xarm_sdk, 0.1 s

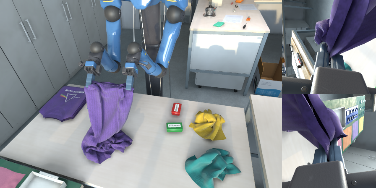R 631 -133 1155, 82 10 -56, 56 8 83, 8. L 604 84 1153, 82 10 -57, -56 -7 -82, 8. Base. Camera 1275 421 1713, -72 -30 -63, -32 94 -8
right.set_servo_cartesian([631.4, -132.7, 1154.7, 124.1, 0.3, 97.5])
right.set_gripper_position(71)
left.set_servo_cartesian([604.4, 83.6, 1153.0, -124.4, -0.1, -82.6])
left.set_gripper_position(69)
base.move(0.0, 0.0, 0.0)

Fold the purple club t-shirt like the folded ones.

right.set_servo_cartesian([598.4, -124.6, 1139.0, 127.1, 0.0, 95.0])
right.set_gripper_position(46)
left.set_servo_cartesian([582.3, 91.9, 1138.9, -127.0, -0.1, -85.1])
left.set_gripper_position(44)
